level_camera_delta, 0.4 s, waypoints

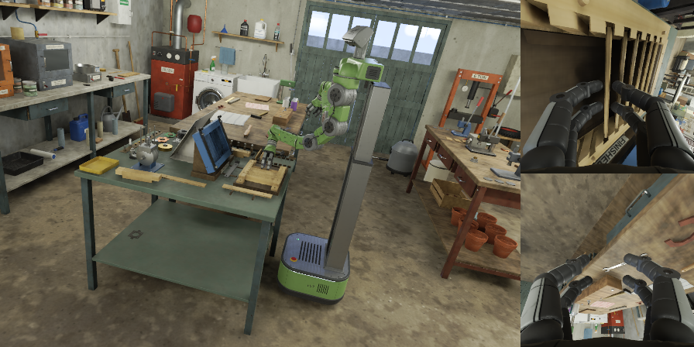R 480 579 2634, -20 91 38, -89 0 -47, 48, tips 18 -32 147, 18 32 146, -18 32 146, -18 -32 146. L 143 792 1946, -15 73 -67, -15 -69 -71, 12, tips 18 14 147, 18 -14 147, -18 -14 147, -18 14 147. Base. Camera 833, 6 39 92, 99 -14 0

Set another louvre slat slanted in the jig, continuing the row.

R500500500500500500501t500500501i500500500m500500500r500500500 L504467559506519491501t500500500i500500500m500500500r500500500 B500500500
